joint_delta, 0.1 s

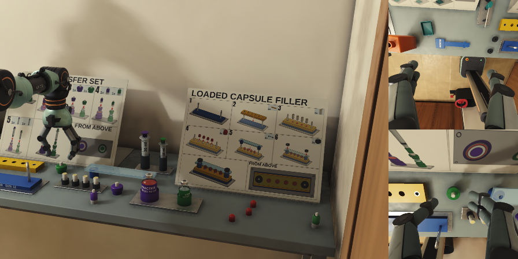R joints 27 -7 60 -6 -86 89, 557 -175 67, 0 0 -100, 8 -100 0, 57, tips 0 -38 146, 12 36 147, -12 36 147. L joints -35 138 121 -68 36 -55, 412 363 315, 0 0 -100, 0 -100 0, 126, tips 0 75 145, 12 -74 147, -12 -74 147. Torso joints 932. Base. Camera -577 -864 604, 92 21 -34, 23 -97 2

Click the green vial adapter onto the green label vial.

R501499497504501501501t500500500i500501500m500501500 L501499501499500501500 B500500500
